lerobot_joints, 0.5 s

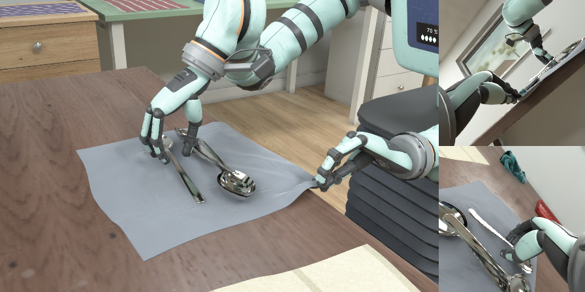R joints 69 17 -28 93 59 -123 87, 627 -39 21, 0 0 -100, 100 2 0, 20, tips 12 23 104, 18 56 105, 3 56 106. L joints 53 48 -79 134 -15 -116 130, 481 102 8, 85 -5 -52, -53 0 -85, 0, tips 7 -42 103, 20 -41 105, 3 -54 104. Torso joints 121. Base. Camera 820 452 290, -42 -79 -44, -88 47 1
{"right_j1.pos": 69.0, "right_j2.pos": 17.5, "right_j3.pos": -27.7, "right_j4.pos": 93.0, "right_j5.pos": 58.7, "right_j6.pos": -123.1, "right_j7.pos": 86.8, "right_grip.pos": 25, "right_thumb_x.pos": 12.4, "right_thumb_y.pos": 23.1, "right_thumb_z.pos": 104.2, "right_index_x.pos": 17.9, "right_index_y.pos": 55.8, "right_index_z.pos": 105.3, "right_middle_x.pos": 3.1, "right_middle_y.pos": 55.7, "right_middle_z.pos": 105.6, "left_j1.pos": 53.0, "left_j2.pos": 47.8, "left_j3.pos": -79.2, "left_j4.pos": 134.0, "left_j5.pos": -15.4, "left_j6.pos": -116.3, "left_j7.pos": 130.5, "left_grip.pos": 0, "left_thumb_x.pos": 7.3, "left_thumb_y.pos": -41.9, "left_thumb_z.pos": 103.4, "left_index_x.pos": 20.3, "left_index_y.pos": -40.5, "left_index_z.pos": 105.1, "left_middle_x.pos": 3.4, "left_middle_y.pos": -53.9, "left_middle_z.pos": 104.4, "t1.pos": 120.9, "forward.pos": 0.0, "left.pos": 0.0, "turn_left.pos": 0.0}

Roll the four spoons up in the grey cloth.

{"right_j1.pos": 68.9, "right_j2.pos": 17.9, "right_j3.pos": -27.2, "right_j4.pos": 92.2, "right_j5.pos": 58.3, "right_j6.pos": -123.0, "right_j7.pos": 87.1, "right_grip.pos": 25, "right_thumb_x.pos": 12.5, "right_thumb_y.pos": 23.5, "right_thumb_z.pos": 104.9, "right_index_x.pos": 18.0, "right_index_y.pos": 56.6, "right_index_z.pos": 105.6, "right_middle_x.pos": 3.1, "right_middle_y.pos": 55.9, "right_middle_z.pos": 105.6, "left_j1.pos": 53.0, "left_j2.pos": 47.8, "left_j3.pos": -79.3, "left_j4.pos": 134.0, "left_j5.pos": -15.4, "left_j6.pos": -116.3, "left_j7.pos": 130.5, "left_grip.pos": 0, "left_thumb_x.pos": 14.6, "left_thumb_y.pos": -54.8, "left_thumb_z.pos": 99.2, "left_index_x.pos": 16.3, "left_index_y.pos": -29.5, "left_index_z.pos": 100.4, "left_middle_x.pos": 3.6, "left_middle_y.pos": -51.8, "left_middle_z.pos": 104.2, "t1.pos": 120.9, "forward.pos": 0.0, "left.pos": 0.0, "turn_left.pos": 0.0}
